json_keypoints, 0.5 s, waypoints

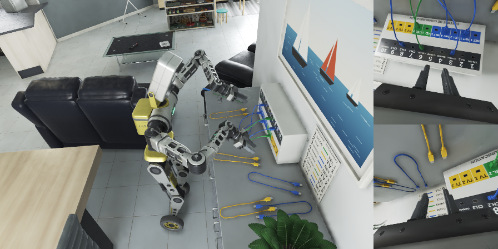R 581 -144 1086, 74 -12 -66, 16 99 1, 36. L 536 160 1201, 87 0 -50, 0 100 1, 30. Base. Camera 451 -1068 2114, -18 72 -67, 98 15 -10
{"right": {"points": [492.1, -130.3, 1165.4, 576.2, -171.9, 1085.6, 585.2, -116.9, 1085.9]}, "left": {"points": [432.1, 159.4, 1260.4, 536.1, 184.5, 1200.7, 536.0, 134.8, 1200.4]}, "base": [0.0, 0.0, 0.000]}

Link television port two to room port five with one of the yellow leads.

{"right": {"points": [517.3, -125.5, 1044.7, 593.2, -170.7, 958.8, 605.0, -116.2, 958.6]}, "left": {"points": [432.0, 159.4, 1260.3, 536.1, 184.5, 1200.6, 536.0, 134.8, 1200.2]}, "base": [0.1, 0.0, 0.000]}
